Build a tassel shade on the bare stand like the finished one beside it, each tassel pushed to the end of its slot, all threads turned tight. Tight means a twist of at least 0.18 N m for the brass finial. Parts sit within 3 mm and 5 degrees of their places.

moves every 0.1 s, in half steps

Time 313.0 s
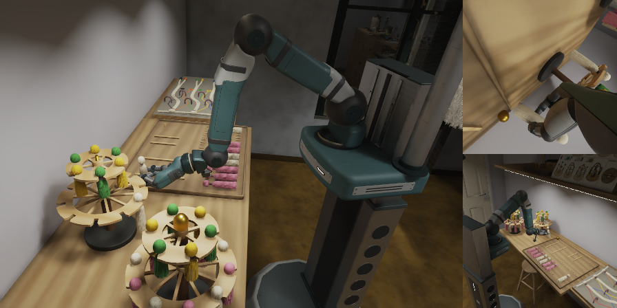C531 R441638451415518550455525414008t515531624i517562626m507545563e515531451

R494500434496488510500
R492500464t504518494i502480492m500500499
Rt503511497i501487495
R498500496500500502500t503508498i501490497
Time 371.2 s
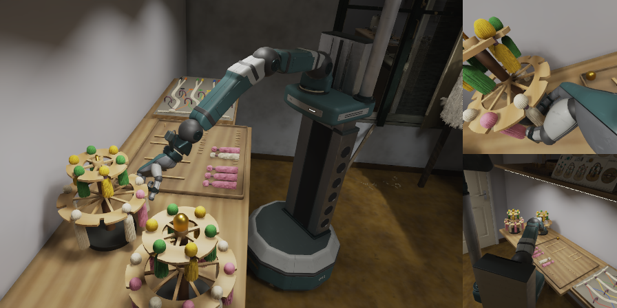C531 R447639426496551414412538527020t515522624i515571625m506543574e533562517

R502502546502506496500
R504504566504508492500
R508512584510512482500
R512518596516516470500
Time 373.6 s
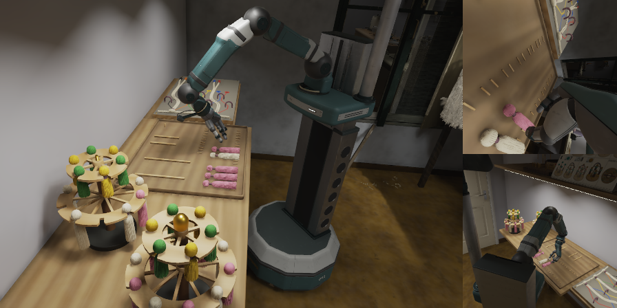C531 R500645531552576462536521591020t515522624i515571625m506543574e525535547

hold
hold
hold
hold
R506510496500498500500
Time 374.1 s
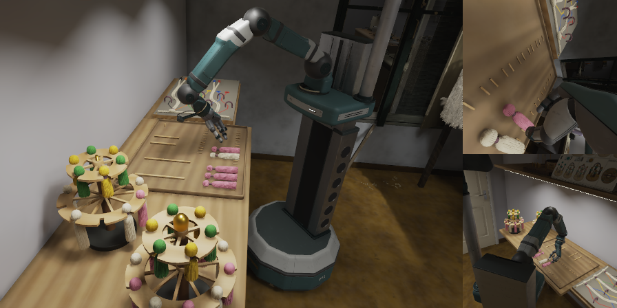C531 R500645531553576462536520591020t515522624i515571625m506543574e525535547

R514522492
R518532488500496500500
R520536486500494500500
R520534488500494500500
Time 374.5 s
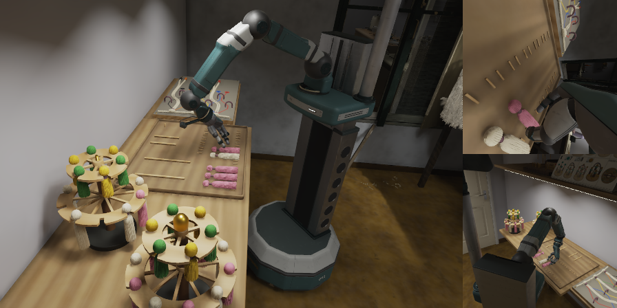C531 R504651529554576464533520592020t515522624i515571625m506543574e525538544

R516528490
R510518494500498500500
R506512496500498500500
hold
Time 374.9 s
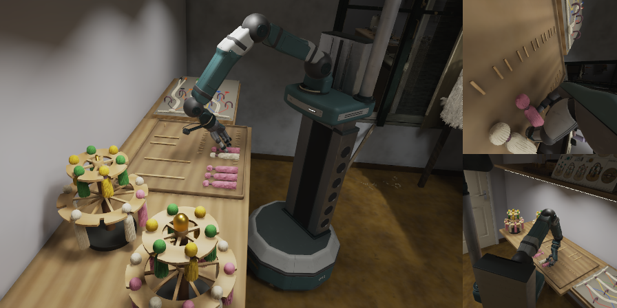C531 R506655528555576465531520593020t515522624i515571625m506543574e525540542

hold
hold
Rt500505500i500496500
hold
hold
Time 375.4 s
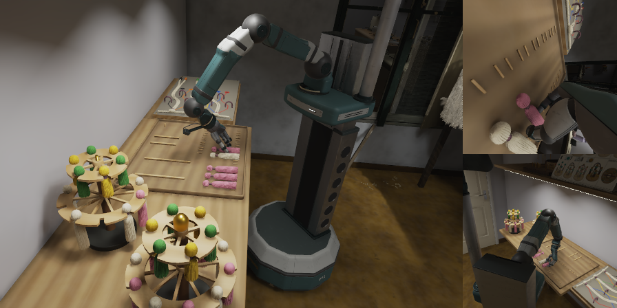C531 R506655527555576465531520593016t515525624i515569625m506543574e525540542

Rt500504500i500496500
Rt500504500
Ri500496500
R500500500t500499500i500501500
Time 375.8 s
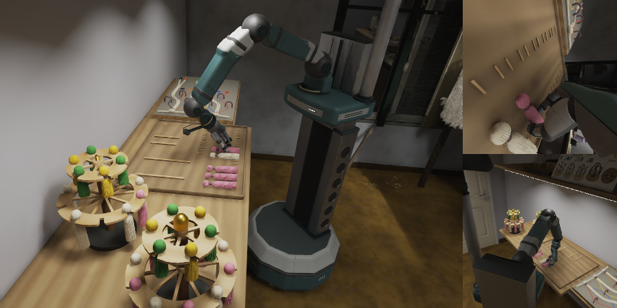C531 R506655527555576465531520593011t515529624i515566625m506543574e525540542

Rt500503499i500496499
Rt501508498i501492498m500500497
Rt501511497i502489497
Rt500508498i501492498m500500497
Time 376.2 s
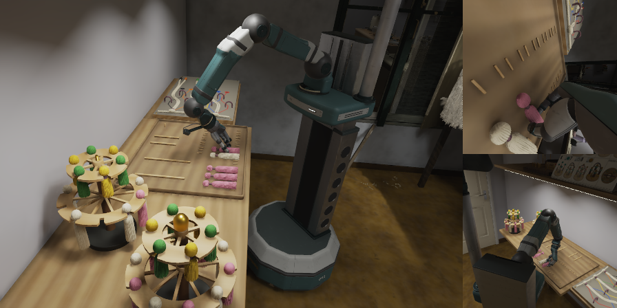C531 R506655527555576465531520593009t515530624i516565625m507543571e525540542

Rt500505499i500496499m500500497
Ri500496499m500500497
Rm500500497
Rm500500497
R500494500t501508498i501492498m500500497
R500484500t501509498i502491498
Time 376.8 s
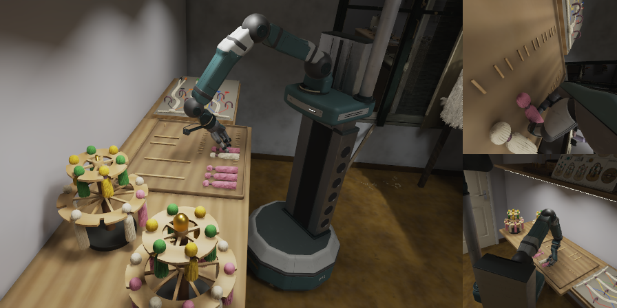C531 R506655527555576465531520593010t515530624i515565625m507543566e525540542

R494466494496498504500t501510498i502490498m500501498
R482448484490494510500m500501498
R464440470484488518500
R446444454476482526500m500501498
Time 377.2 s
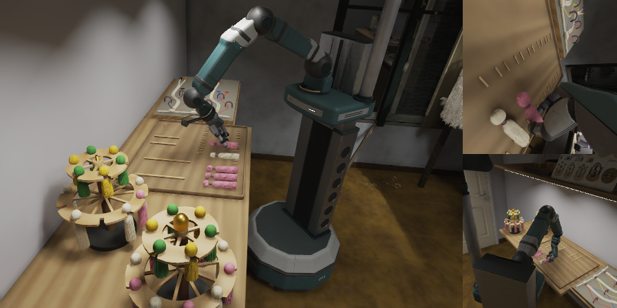C531 R502646524551578463525528593009t515531624i516565625m507544564e529532543

R430458440472476534500
R424474432470474538500
R422488428470474538500t501510497i501488497
R420496428472472538500t501513496i501486496
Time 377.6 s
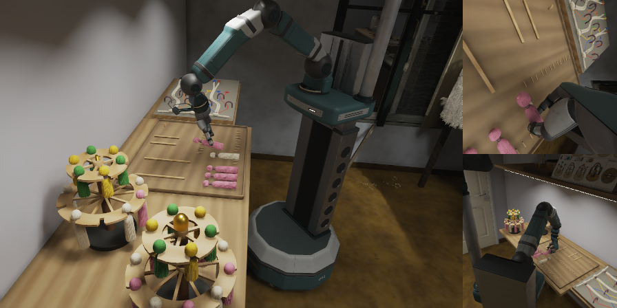C531 R487640510539580454500550587009t515531624i516565625m507545563e533528542

R420498426472472540500t501515495i502484495
R424498426474472540500t502517494i503482493
R426496424476472542500t502519493i504479492
R426494420476472542500t502521492i504478491
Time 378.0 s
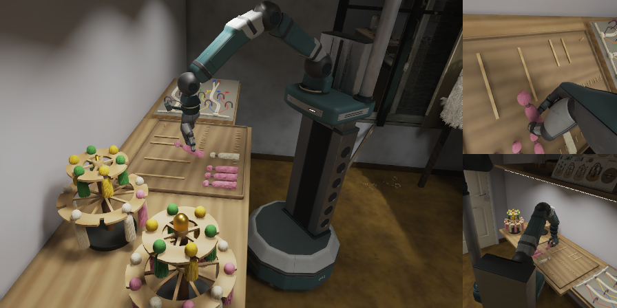C531 R471639494527580446467560573009t516531624i515564625m507545562e533529539

R430490420478472542500i504478492
R432488418478472544500
R434486416478472546500
R436484414480474546500
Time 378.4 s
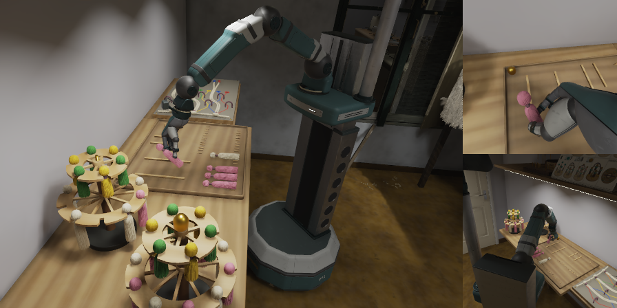C531 R456636477515578439436555554008t516531624i517564625m507545562e533533535

R438488414480474548500
R440494412480472552500
R446508410482474552500
R452526410482476550500
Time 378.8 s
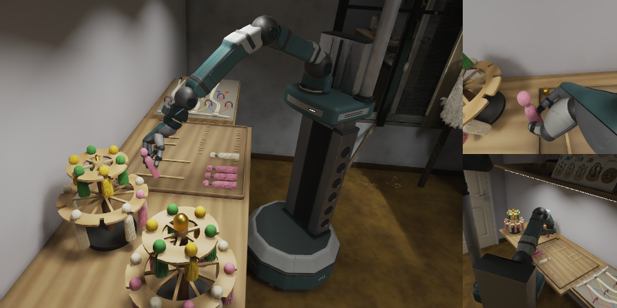C531 R443634458502572431412534533008t516531624i517564625m507545562e531541530

R460532418486482540500
R470522434492488524500
R482508458496494510500
R494504480
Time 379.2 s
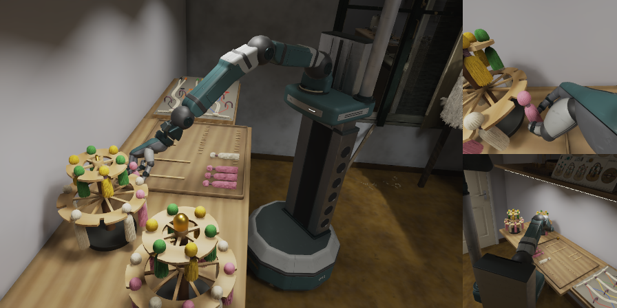C531 R437638444496568426404518522008t516531624i517564625m507545562e529555524

R498502496498500502500t502518494i502481493
Rt501511497i501487496
Rt501508498i500490497
R498500498500500498500
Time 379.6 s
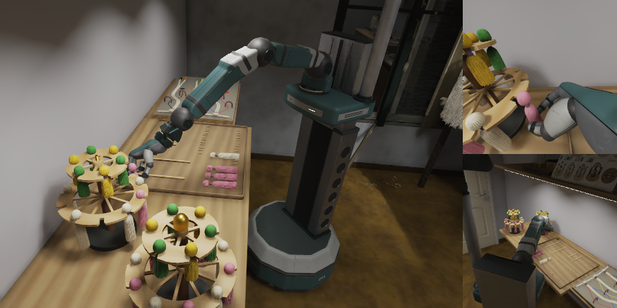C531 R437638444495567426404517522009t516531624i516564625m507545562e529556524

R496500490502500494500
R496500484504500492500
R494500480
R492500478502498498500
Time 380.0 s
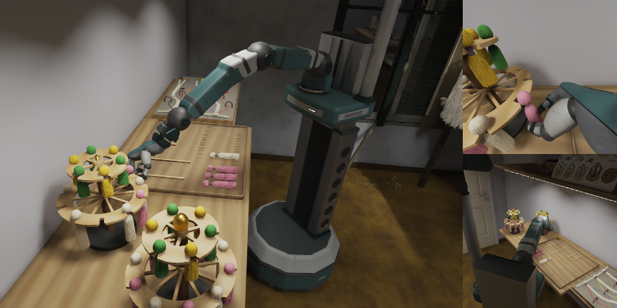C531 R436638441498568427405521522009t516530624i515564625m507545562e528560523

R490500476
R496500476500500498500
R506500480498502496500
R516500484496504494500
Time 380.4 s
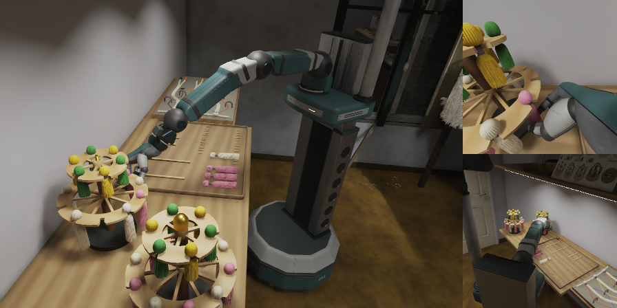C531 R435638436500568427405523522009t516530624i515564625m507545562e529566521

R522500484494506492500
R526502484492506492500
R528502482492506492500
R528500480492506492500
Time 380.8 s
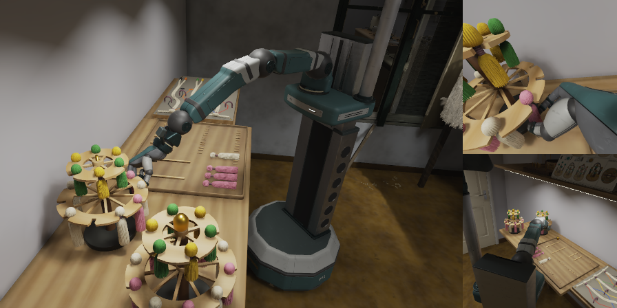C531 R440639432500565424407529524009t517530624i515564625m507545562e530564520

R526502478492506492500t499509497
R524502478490506492500
R522502478488508494500
R518502478490506496500
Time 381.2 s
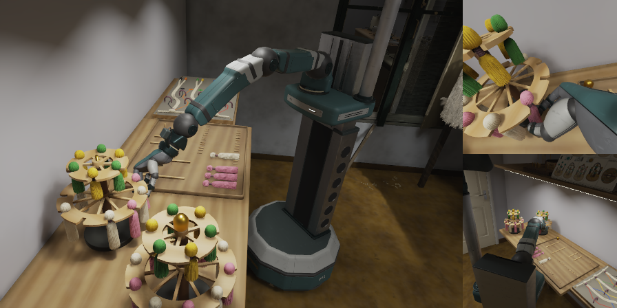C531 R445638428500559419410536526010t516530624i515564625m507545562e532562518

R514504482492504498500
R508502488494502498500
hold
R502500498
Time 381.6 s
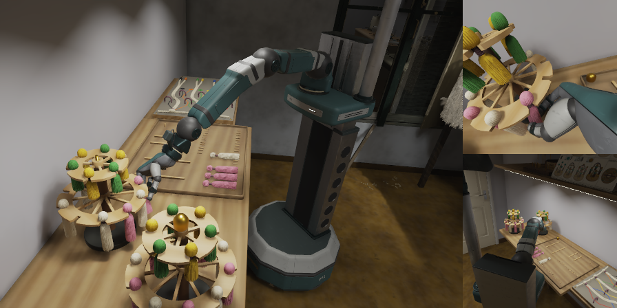C531 R447639425499556417411538527010t516530624i515564625m507545562e533563517

hold
hold
Rt499509498i501491497
Rt500504499i501496499
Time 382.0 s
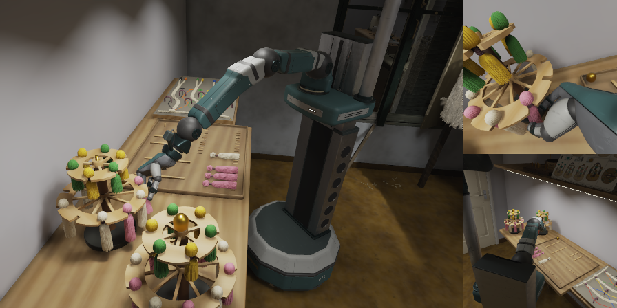C531 R447639425499556417411538527010t516530624i515564625m507545562e533563517

Rt500499500i500501500
Rt500497500i500503500
Rt500496500i500504500
Rt500496500i500504500
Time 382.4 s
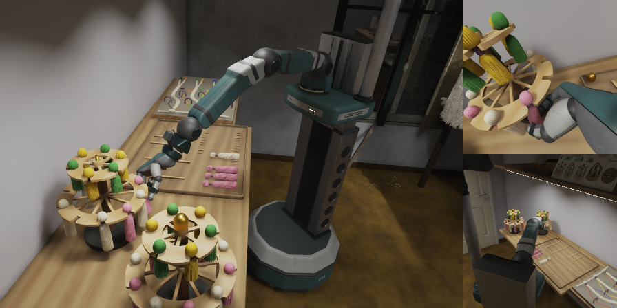C531 R447639425499556417411538527014t515527624i515567625m507545562e533563517

Rm500499502
Rt500497500i500502500m500499506
hold
Ri500501500m500500506
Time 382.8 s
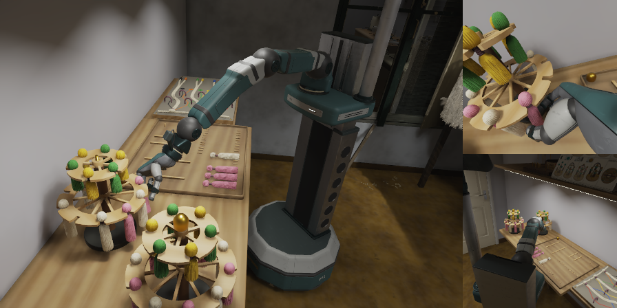C531 R447639425499556417411538527018t515524624i515570625m507544567e533563517

Rm500500506
Rm500500505
Ri500501500m500500502
Rm499500502
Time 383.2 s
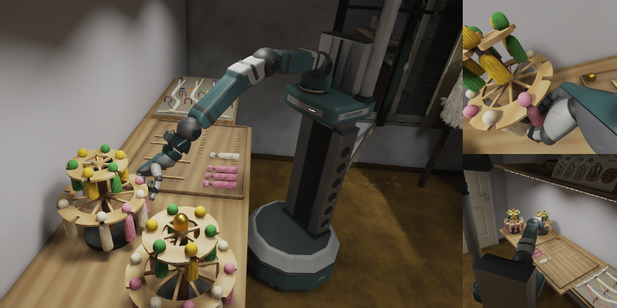C531 R447639425499556417411538527019t515523624i515571625m507544573e533563517

R500500510500500500500
R500500522500502500500
R502500542502506496500
R504504562504508492500
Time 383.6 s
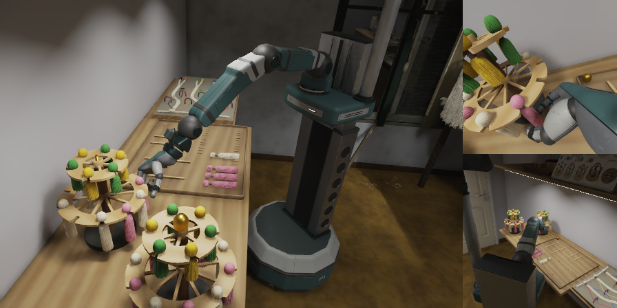C531 R447639429498556417412539528020t515523624i515572625m506544574e533559518

R512510582510514480500
R522518594518518466500
R530518598522522456500
R536514600526524452500
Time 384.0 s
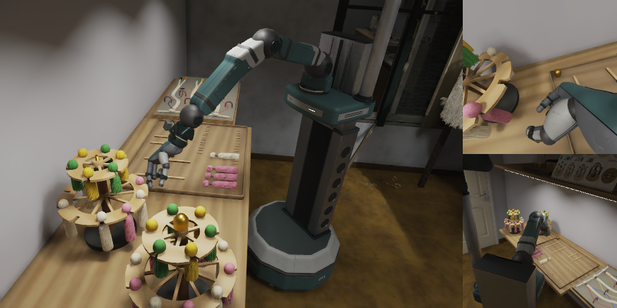C531 R451642448500564423426552543020t515523624i515572625m506544574e532547524

R542508602526524452500
R548502600526524454500
R552498598526524454500
R556496596528524456500
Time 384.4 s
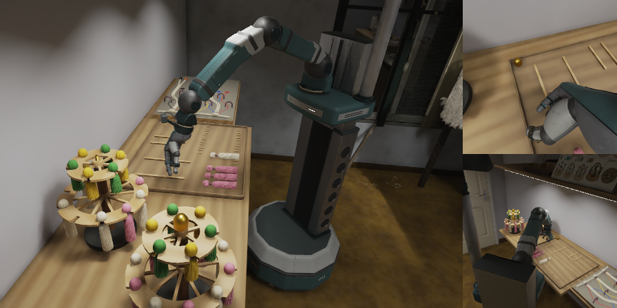C531 R461644469510575435454562564020t515523624i515572625m506544574e533539529

R558498594528524456500
R560498594528524458500
R562498590528524458500
R564496590530524458500
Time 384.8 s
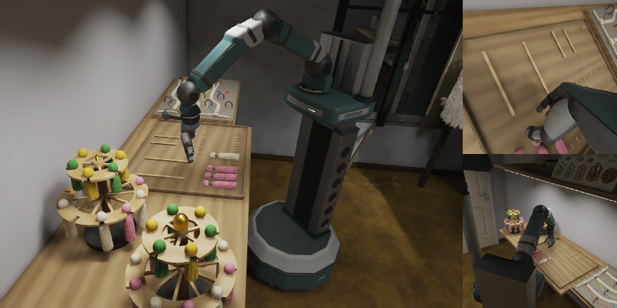C531 R474643488523581446485557581020t515523624i515572625m506544574e532535534

R568500586530524458500
R570500584530524460500
R572504582532524458500
R572506580534524458500
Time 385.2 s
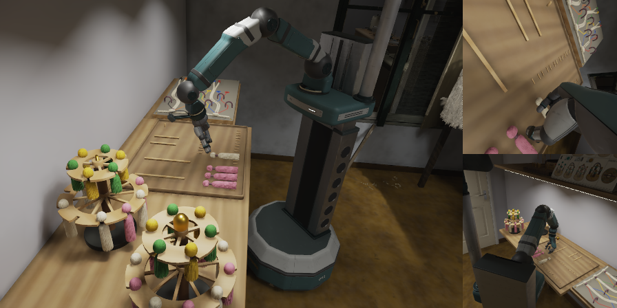C531 R489644507537583459514539591020t515523624i515572625m506544574e530534537

R562506568530520462500
R550504550524514470500
R530502528516508482500
R514502510
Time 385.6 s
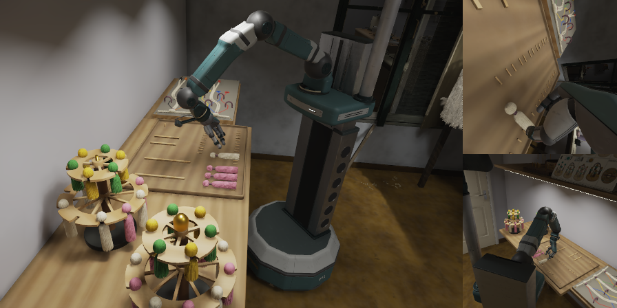C531 R499644518550580467531519593020t515523624i515572625m506544574e528537539

R504502500502500498500
hold
hold
hold
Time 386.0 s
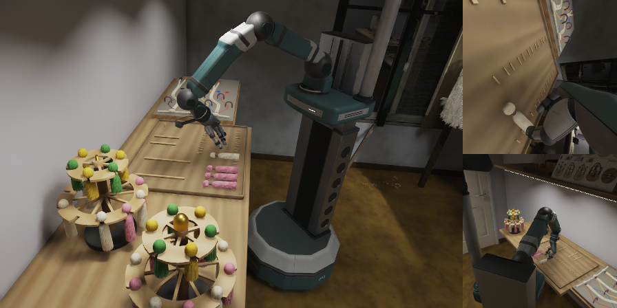C531 R500645518551580468531518593020t515523624i515572625m506544574e527538539

R504510498
R512522494500498500500
R518532490500496500500
R520536488500494500500
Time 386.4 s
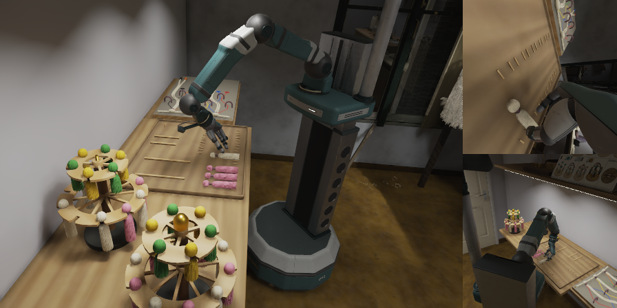C531 R502649517551580469529518594020t515523624i515572625m506544574e527539537

R518534490
R514530492500496500500
R510520494
R506512496
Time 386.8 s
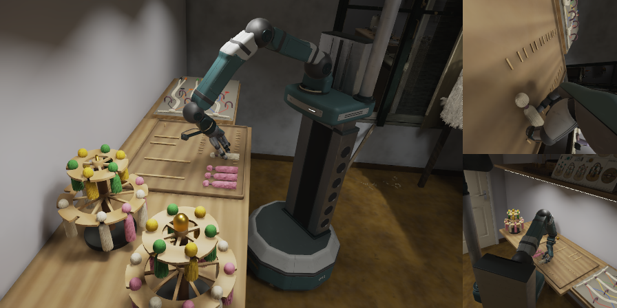C531 R505655515552580471526517595020t515523624i515572625m506544574e527542535

hold
R500502500
hold
hold
Rt500504500i500496500
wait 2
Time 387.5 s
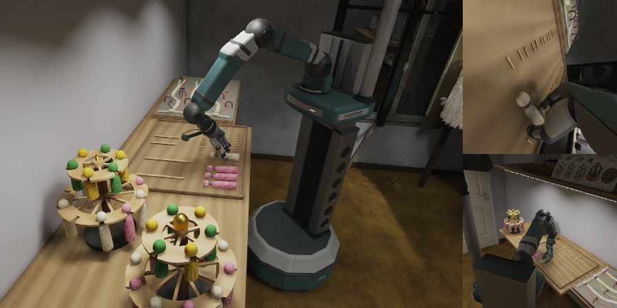C531 R505655515552580471526517595016t515526624i515570625m506544574e527543534

Rt500503500i500496500
Ri500496500
Rt500502500i500496500
Rt500503500i500496500
Ri500495500
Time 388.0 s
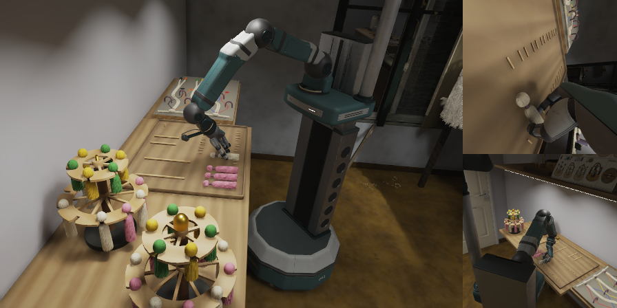C531 R505655515552580471526517595011t515529624i515566626m506544574e527543534

Rt499500500i501498500
Rt500505499i501494498m500500499
Rt500508498i501492497m500500497
Rt501507498i501494498
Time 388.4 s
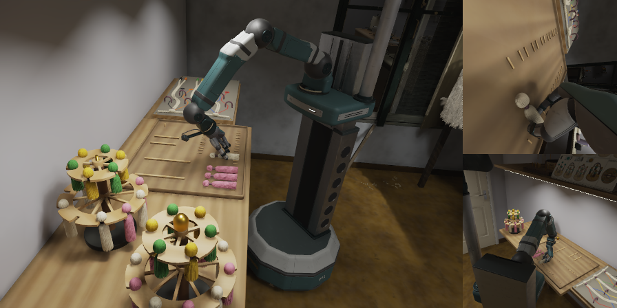C531 R505655515552580471526517595010t515529624i515564625m506544572e527543534

Rt501504499i500497499m500500497
Rm500500497
Rm500500497
Ri500496499m500500497
